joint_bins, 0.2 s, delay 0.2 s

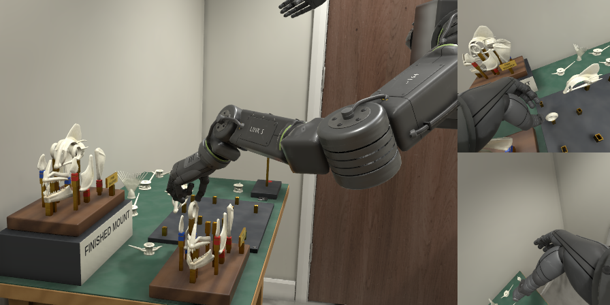R joints 43 132 -26 128 91 -37 119, 427 -405 497, 72 45 -53, 47 -88 -11, 81, tips 13 -10 103, 18 89 104, 3 90 105, -11 90 102, -24 88 86. L joints 51 46 -68 102 37 -53 76, 564 134 94, 4 -38 -92, -99 -12 1, 18, tips 12 -24 104, 20 -55 105, 5 -55 105, -8 -33 56, -18 -33 50. Torso joints 766. Base. Camera 306 1133 424, 17 -96 -22, -98 -19 3

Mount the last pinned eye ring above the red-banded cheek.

128 128 128 128 128 128 128 255 128 128 128 128 128 128 128 128 128 128 128 128 128 128 128 128 128 128 128 128 128 128 59 128 128 128 128 128 128 128 128 128 128 128 128 128 128 128 128 128 128 128
